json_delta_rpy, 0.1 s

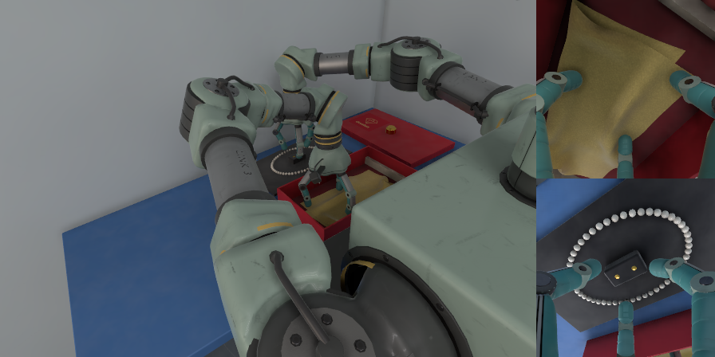R 635 -180 54, 0 0 -100, -82 -57 0, 58, tips 0 -37 147, 32 18 147, -32 19 147. L 424 -133 22, -11 -1 -99, 49 87 -6, 100, tips 0 58 146, 50 -29 147, -50 -29 146. Base. Camera -33 278 539, 71 -38 -59, -52 -85 -9

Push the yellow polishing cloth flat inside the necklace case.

{"left": {"position": {"x": -1.2, "y": 0.7, "z": 0.7}}}
